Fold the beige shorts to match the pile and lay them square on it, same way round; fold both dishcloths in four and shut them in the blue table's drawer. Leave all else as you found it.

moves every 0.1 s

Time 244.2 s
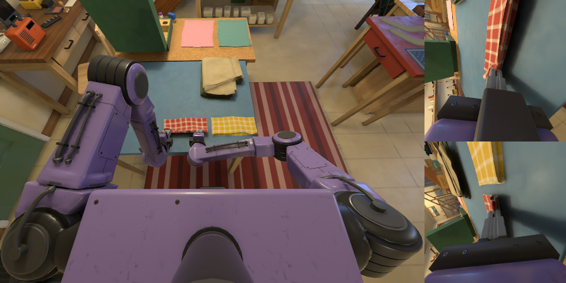C566 R486671345500555583501583445003e567616300 L442671344499555584500584445002e453558315 E500566

R501504493507500500500 L501503493508500500500e499520503
R500502496506500500500 L500502495505500500500e497513502
Le496508501
R500500499
L500500500501500500500
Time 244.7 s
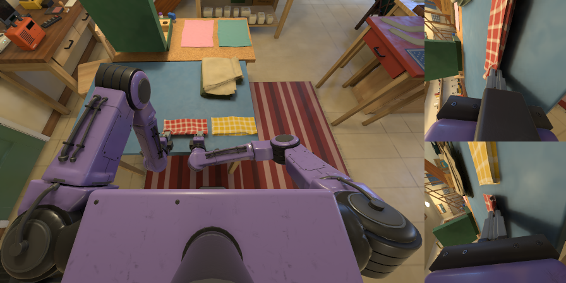C566 R486672343500550587501587450003e566619298 L442672342499550587500587450002e452564316 E500566

hold
hold
hold
R500500500500500500510 L500500500500500500510
R500500500500500500505 L500500500500500500505
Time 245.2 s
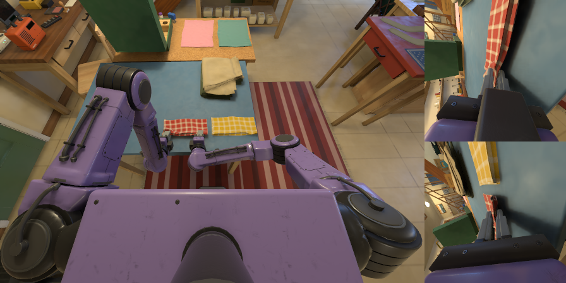C566 R486672343500550587501587450013e566619298 L442672342499549587500587451012e452564316 E500566

hold
R500499499 L500499499500500500503
R500499499500500500510 L500499499500500500511
R500498498 L500499498
R500499497500500500507 L500499497499500500500
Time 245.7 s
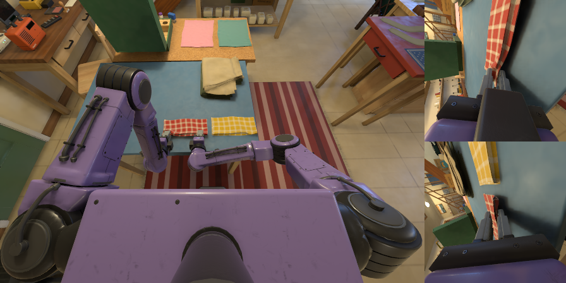C566 R486672343500550587501587450017e566619298 L442672342500549587500587451016e452564316 E500566

R500498494498500500500 L501498494498500500500
R500498489496500500500 L501497490496500500500
R500497484495500500500 L502497484495500500500
R501497480495500500500 L502497480495500500503
R501497479495500500500 L501497479495500500500
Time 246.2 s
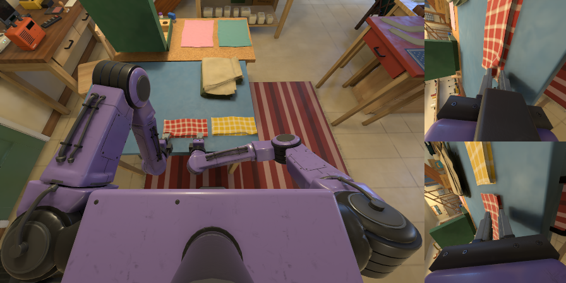C566 R486671338499554584501584446017e567619298 L443671337499554584500584446017e452562316 E500566

R503497481494500500505 L500496481495500500505
R505495485491501501500 L499496484495500500500
R509493490488503502503 L498495488496500500503
R514491493486504503500 L497495490497500500500
R519489496486504503503 L497494491497500500503
